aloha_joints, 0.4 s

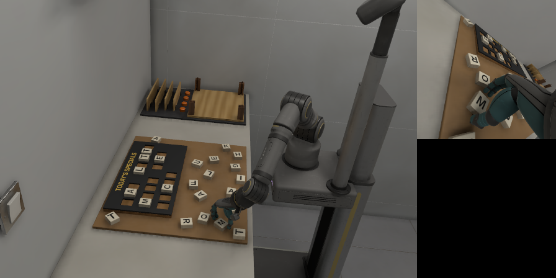R joints -61 44 2 89 -42 64 127, 362 348 37, 0 0 -100, 77 -64 0, 51, tips 12 7 105, 18 70 105, 3 71 105. Torso joints 574. Base. Camera 394 1312 939, 3 -86 -52, -100 -7 6
[-1.060, 0.763, 0.034, 1.551, -0.742, 1.109, 2.212, 0.63, 0.012, 0.007, 0.105, 0.018, 0.070, 0.105, 0.003, 0.071, 0.105, 0.574, 0.000, 0.000, 0.000]

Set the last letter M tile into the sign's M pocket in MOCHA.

[-1.061, 0.779, 0.030, 1.550, -0.746, 1.095, 2.222, 0.28, 0.012, 0.011, 0.105, 0.018, 0.063, 0.105, 0.004, 0.064, 0.105, 0.574, 0.000, 0.000, 0.000]
